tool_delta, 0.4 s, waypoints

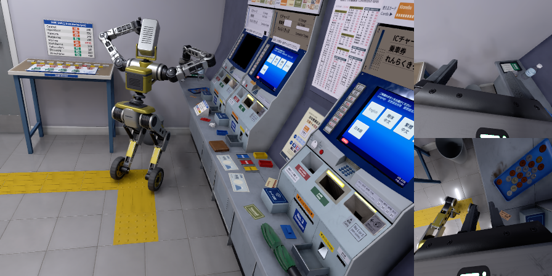R -126 600 2433, -4 98 20, 98 0 20, 26. L -515 356 2661, 13 42 90, 99 0 -14, 110. Base. Camera 778, 5 44 89, 99 -11 0

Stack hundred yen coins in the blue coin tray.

R501499499500500499500 L500498498500500500500 B513500486
